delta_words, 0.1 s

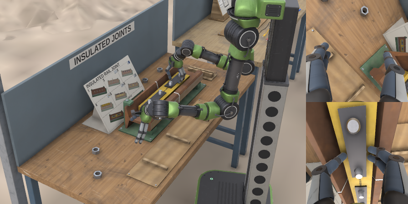R 135 1289 2283, -1 100 0, 86 1 -51, 51, tips 0 -34 145, 12 34 146, -12 33 147. L -85 1271 1739, -46 88 10, -25 -23 94, 126, tips 0 75 145, 12 -74 146, -12 -73 147. Base. Camera 1415, 0 54 84, 100 0 0

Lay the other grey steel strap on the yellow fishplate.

R up 6 tipaway 0 open 2t500500500i500500500m500504501 L right 0i500501500m500500500 B500500500
